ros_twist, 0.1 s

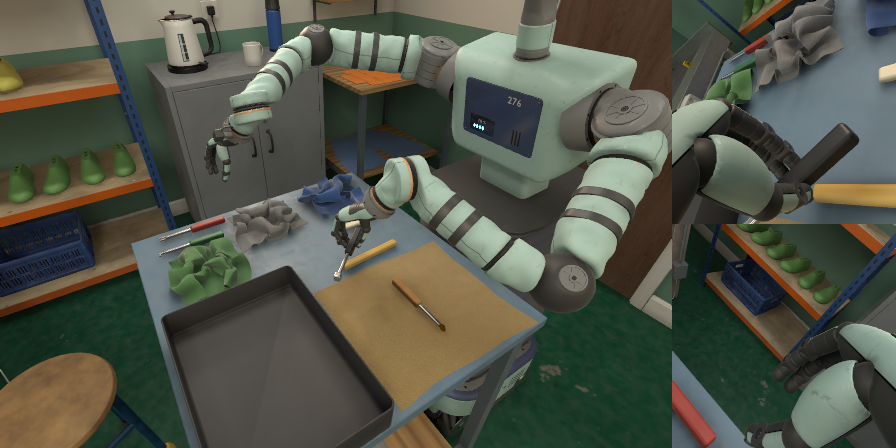R 652 -340 133, 23 6 -97, 26 -97 0, 38, tips 13 14 105, 18 64 105, 3 64 105. L 482 -18 69, 0 -1 -100, -66 75 -1, 11, tips 12 -27 104, 18 -50 105, 4 -51 105. Base. Camera 829 481 576, -42 -68 -60, -85 53 -1

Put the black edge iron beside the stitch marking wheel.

right_twist: {linear: {x: 0.000, y: 0.000, z: 0.000}, angular: {x: 0.00, y: 0.00, z: 0.00}}
right_gripper: {position: 0.038}
right_thumb: {thumb_x: 0.000, thumb_y: 0.000, thumb_z: 0.000}
right_index: {index_x: 0.000, index_y: 0.000, index_z: 0.000}
right_middle: {middle_x: 0.000, middle_y: 0.000, middle_z: 0.000}
left_twist: {linear: {x: -0.003, y: 0.094, z: -0.003}, angular: {x: -0.03, y: -0.02, z: 0.63}}
left_gripper: {position: 0.000}
left_thumb: {thumb_x: 0.000, thumb_y: 0.000, thumb_z: 0.000}
left_index: {index_x: 0.000, index_y: 0.000, index_z: 0.000}
left_middle: {middle_x: 0.000, middle_y: 0.000, middle_z: 0.000}
cmd_vel: {linear: {x: 0.000, y: 0.000}, angular: {z: 0.00}}
